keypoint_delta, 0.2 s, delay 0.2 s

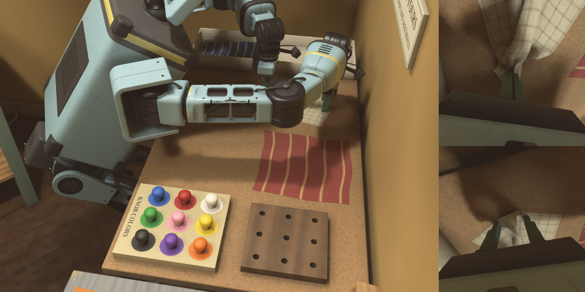R 328 913 1198, -1 100 1, -17 1 -98, 49. L 141 886 1233, 1 100 -1, -19 -1 -98, 2. Base. Camera 1730, -1 67 74, 100 1 0

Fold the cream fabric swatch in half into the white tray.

R500501500499500493502500507 L500500500501500504499500495 B500500500
